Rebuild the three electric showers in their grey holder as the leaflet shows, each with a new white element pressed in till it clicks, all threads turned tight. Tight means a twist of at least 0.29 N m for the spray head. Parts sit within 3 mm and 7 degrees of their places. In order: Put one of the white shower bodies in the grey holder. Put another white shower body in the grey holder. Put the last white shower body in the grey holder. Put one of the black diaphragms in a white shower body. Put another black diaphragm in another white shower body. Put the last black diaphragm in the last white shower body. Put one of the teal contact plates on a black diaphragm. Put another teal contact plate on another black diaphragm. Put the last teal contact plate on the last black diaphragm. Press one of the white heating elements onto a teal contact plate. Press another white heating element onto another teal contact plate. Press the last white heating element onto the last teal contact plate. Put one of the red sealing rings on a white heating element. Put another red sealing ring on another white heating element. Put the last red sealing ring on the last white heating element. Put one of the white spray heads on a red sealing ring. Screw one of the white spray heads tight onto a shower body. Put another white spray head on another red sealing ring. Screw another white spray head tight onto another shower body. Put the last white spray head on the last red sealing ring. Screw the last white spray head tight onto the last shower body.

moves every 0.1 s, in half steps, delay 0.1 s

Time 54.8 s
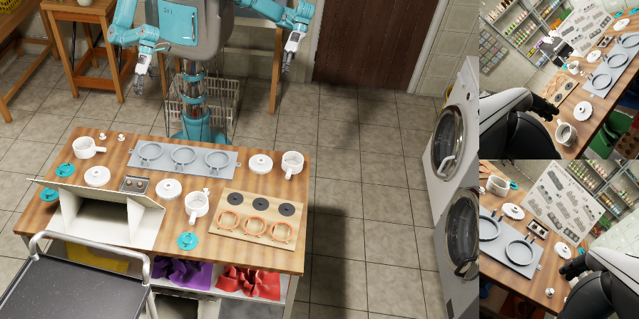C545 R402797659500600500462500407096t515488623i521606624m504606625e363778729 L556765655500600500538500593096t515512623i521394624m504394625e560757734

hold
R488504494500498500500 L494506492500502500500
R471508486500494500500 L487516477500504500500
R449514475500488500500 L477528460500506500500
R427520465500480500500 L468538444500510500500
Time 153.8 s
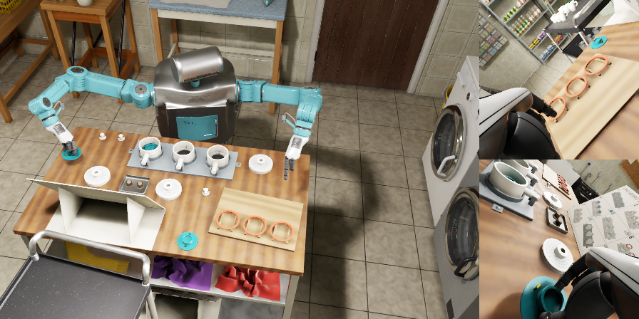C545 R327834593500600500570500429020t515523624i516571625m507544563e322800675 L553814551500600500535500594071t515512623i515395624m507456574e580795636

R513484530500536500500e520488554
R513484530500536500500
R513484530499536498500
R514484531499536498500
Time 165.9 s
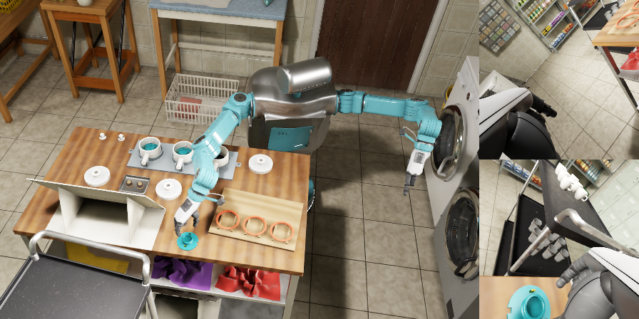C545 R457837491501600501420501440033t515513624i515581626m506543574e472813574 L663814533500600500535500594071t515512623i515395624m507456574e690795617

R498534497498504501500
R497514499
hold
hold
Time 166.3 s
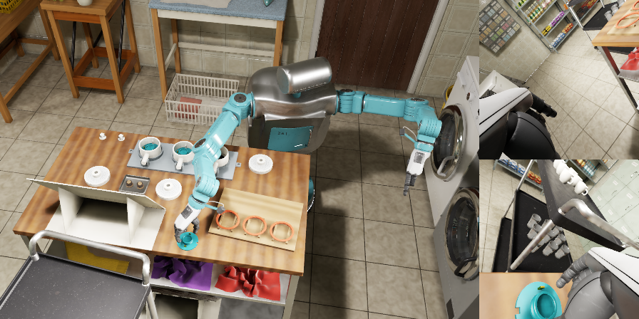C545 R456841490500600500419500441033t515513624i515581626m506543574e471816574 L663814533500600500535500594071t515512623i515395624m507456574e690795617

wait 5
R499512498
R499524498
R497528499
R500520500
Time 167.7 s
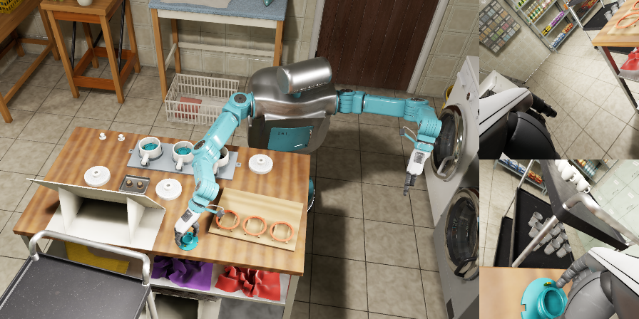C545 R456847490500600500419500441033t515513624i515581626m506543574e471819575 L663814533500600500535500594071t515512623i515395624m507456574e690795617

Rt500512500i500488500
Rt500511500i500492500
Rt500505499i500494499
Rt501511497i502487496m500500497
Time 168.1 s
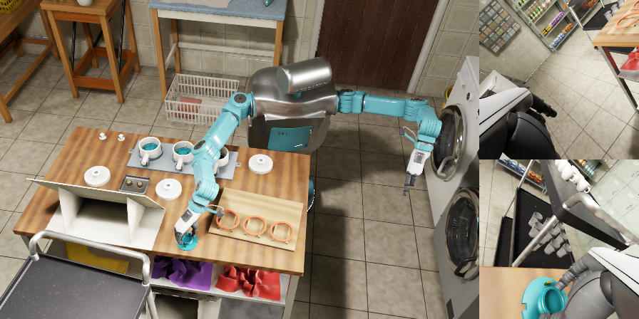C545 R456847490500600500419500441021t515522625i515573626m506543574e471819575 L663814533500600500535500594071t515512623i515395624m507456574e690795617

Rt502518495i503479494
Rt502520495m500500497
R501498502t502521495i502480495m500500497
R502486503500498500500m500500497e493488500
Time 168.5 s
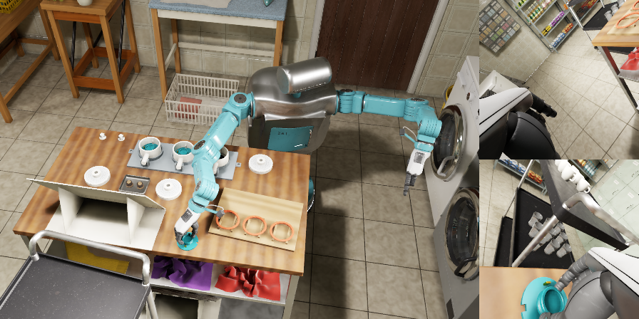C545 R456847490500600500419500441019t515522624i516570625m506543570e470819575 L663814533500600500535500594071t515512623i515395624m507456574e690795617

R506470505500494500500m500500497
R523460518500486500500m500500497
R542460536500478500500
R553468551500470500500m500500497
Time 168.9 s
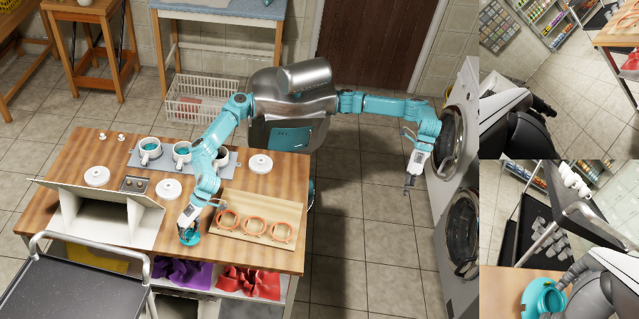C545 R461839494500600500425500434019t515522624i515570625m506543567e466818578 L663814533500600500535500594071t515512623i515395624m507456574e690795617

R560472558500466500500
R561478560502464499500
R560484555502464499500m500501498
R556488553502462499500
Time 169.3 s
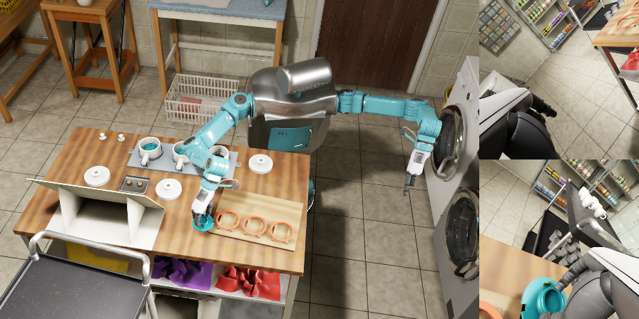C545 R473835506499600499444499417019t515522624i515570625m506544564e458822584 L663814533500600500535500594071t515512623i515395624m507456574e690795617

R555488552502462499500
R554490550502462499500e479500519
R551492550502464499500
R539496549504464499500
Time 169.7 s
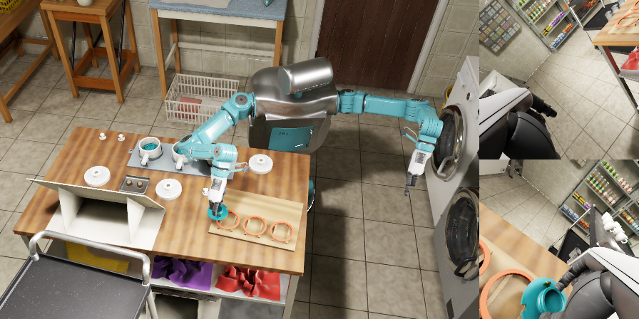C545 R486832515499600499467498406020t515522624i515570625m506544563e454823587 L665815533499600500535500594071t515512623i515395624m507456574e691795618

R489504498501502497500 B500500500
R490504500
hold
hold
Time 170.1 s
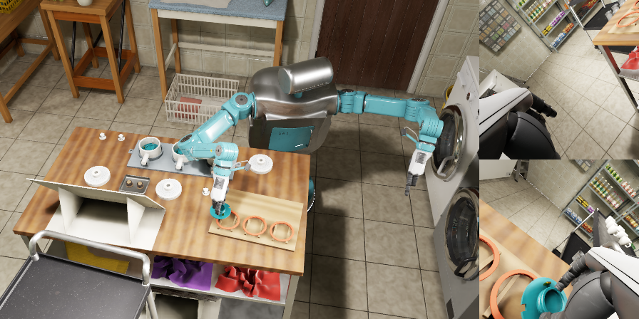C545 R486832515500600499467499406020t515522624i515570625m506544563e454823587 L664814533499600500535500594071t515512623i515395624m507456574e691795618

hold
R496500498
R501496494
R504492492
R510490490
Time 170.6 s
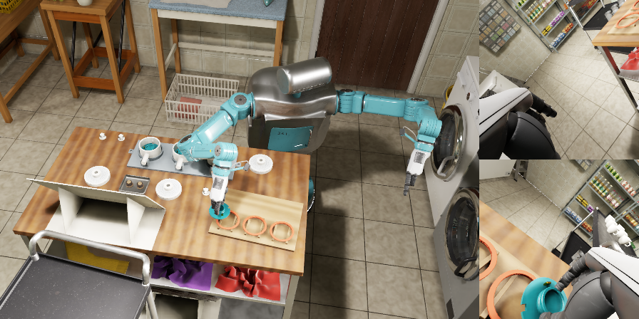C545 R486831514500600499466499406020t515522624i515570625m506544563e455822586 L663814533500600500535500594071t515512623i515395624m507456574e690795617

hold
hold
hold
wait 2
Re488480508
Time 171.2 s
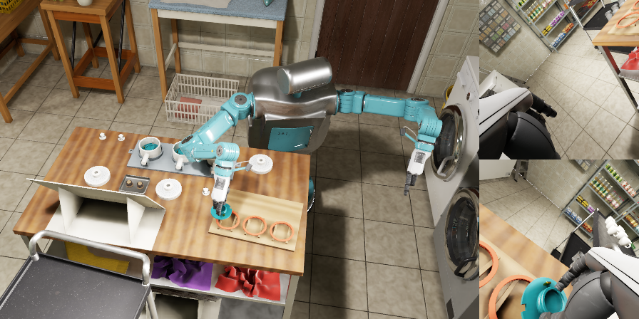C545 R487830513500600499466499406020t515522624i515570625m506544563e457822585 L663814533500600500535500594071t515512623i515395624m507456574e691795618

Re479464515
Re477454516
R500500500e481456515
Re484456516
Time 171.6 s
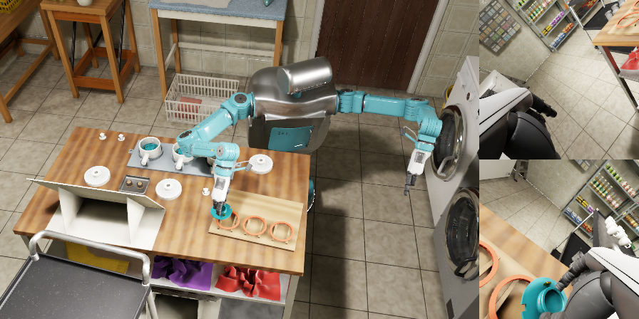C545 R487831513500600499466499406020t515522624i515570625m506544563e453813588 L663814533500600500535500594071t515512623i515395624m507456574e691795618

Re487458514
Re489458515
Re492460513
Re493458515
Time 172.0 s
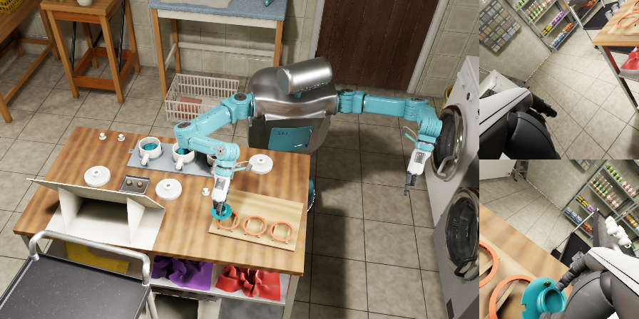C545 R487831513500600499466499406020t515522624i515570625m506544563e451807590 L663814533500600500535500594071t515512623i515395624m507456574e691795618

Re496458512
Re500460510
Re501462509
Re501460512
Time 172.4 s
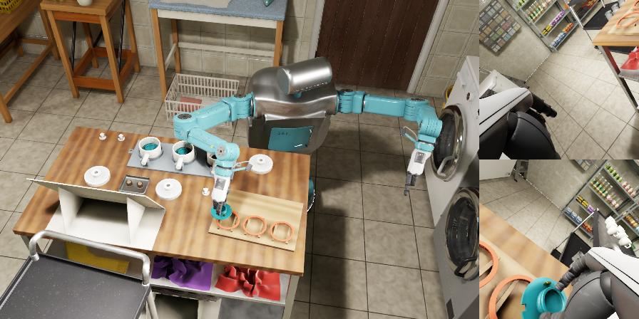C545 R487830513500600499466499406020t515522624i515570625m506544563e450796593 L663814533500600500535500594071t515512623i515395624m507456574e691795618

Re504458512 Le501496502
hold
hold
hold
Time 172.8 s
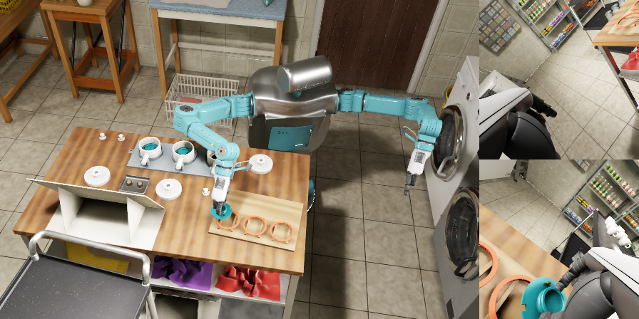C545 R487830513500600499466499406020t515522624i515570625m506544563e450791595 L663814533500600500535500594071t515512623i515395624m507456574e691794618

hold
R513496515500494500500
R528496529503486501500
R542492544503478501500
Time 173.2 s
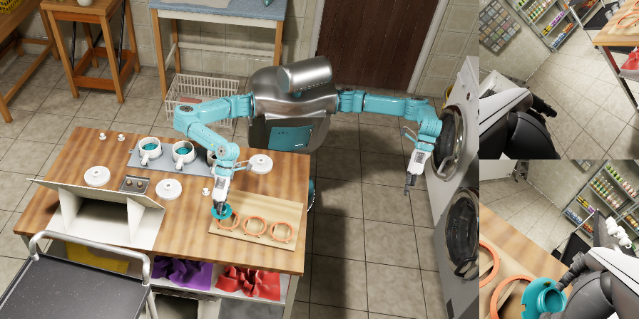C545 R489830515500600499469499405020t515522624i515570625m506544563e449791596 L663814533500600500535500594071t515512623i515395624m507456574e691794618

R551492552500470500500e486494522
R553490556500466500500
R552492554502464499500
R551490552502462499500
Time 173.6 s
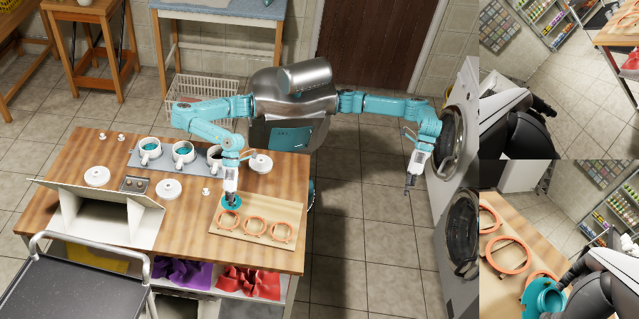C545 R500828526499600499491499400020t515522624i515570625m506544563e447790600 L664814533500600500535500594071t515512623i515395624m507456574e691795618

R548492552502462499500
R546492549500464500500
R545492547500464500500
R545492547502462499500
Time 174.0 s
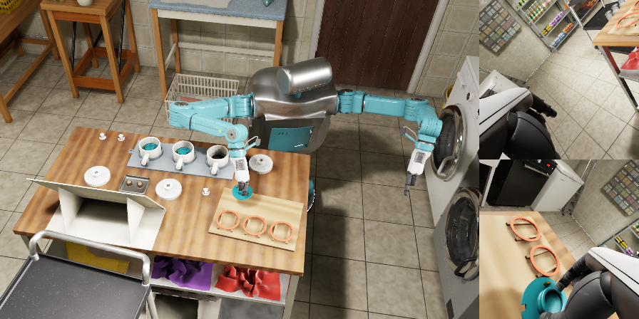C545 R510827537500600499518499402020t515522624i515570625m506544563e445791602 L663814533500600500535500594071t515512623i515395624m507456574e691795618

R544494545502462499500
R544494545502464499500e501492504
R545492547500464500500
R546492549500462500500
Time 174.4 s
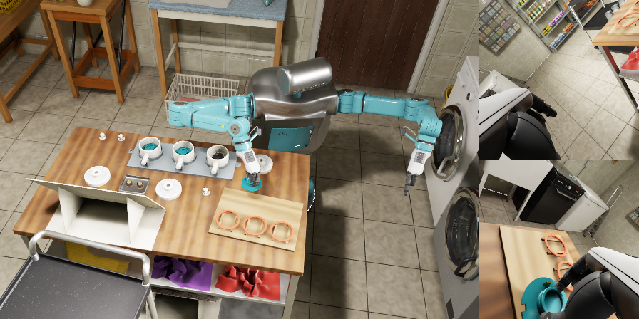C545 R518825545500600500541500409020t515522624i515570625m506544563e445791603 L663814533500600500535500594071t515512623i515395624m507456574e691795618

R546494549502462499500
R550494551502464499500
R552494554500464500500
R553496556500466500500
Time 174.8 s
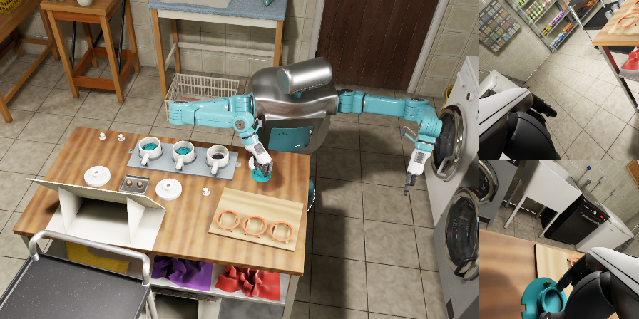C545 R528824556500600500564500423020t515522624i515570625m506544563e446789602 L663814533500600500535500594071t515512623i515395624m507456574e691795618

R551498552502470499500
R541504542503476501500
R529510531500484500500e510488493
R514508517500492500500
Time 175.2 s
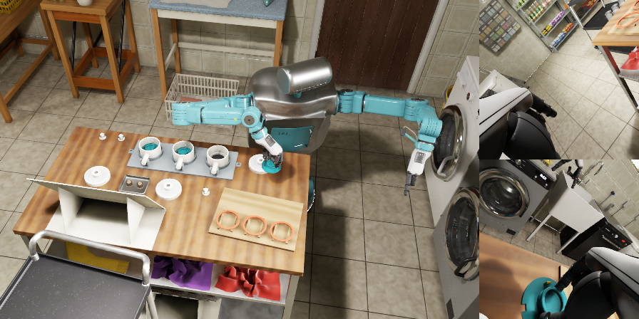C545 R539824568499600500580500440020t515522624i515570625m506544563e449786598 L664814533500600500535500594071t515512623i515395624m507456574e691795618

R505502507
R500500500502500499500
hold
B500499499
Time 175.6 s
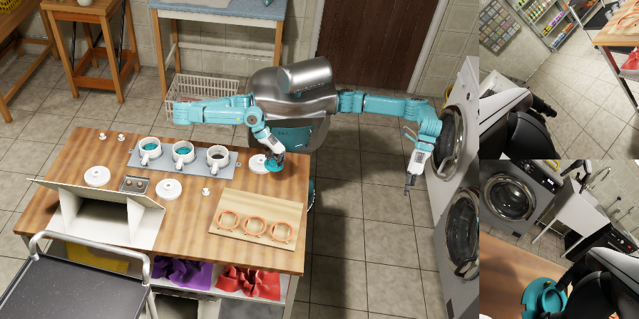C545 R540825569500600500581500442020t515522624i515570625m506544563e449786598 L663814533500600500535500594071t515512623i515395624m507456574e691795618

B496492490
B490479475
B484465460
B479456449
